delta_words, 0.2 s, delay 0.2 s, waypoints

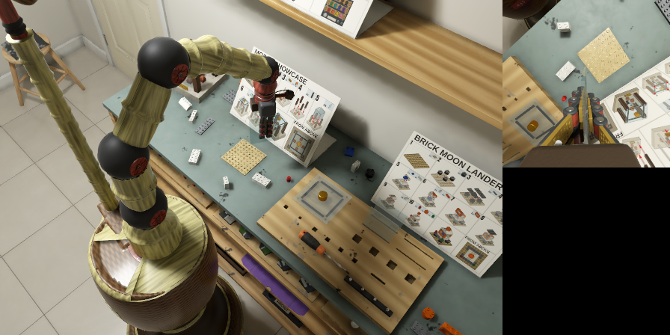R 38 1102 948, 1 100 -1, -21 1 98, 2. Base. Camera 1298, -1 81 59, 100 1 0

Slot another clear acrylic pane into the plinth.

R left 41 up 4 away 52 ccw 6 tipleft 1 close 2 B500499500
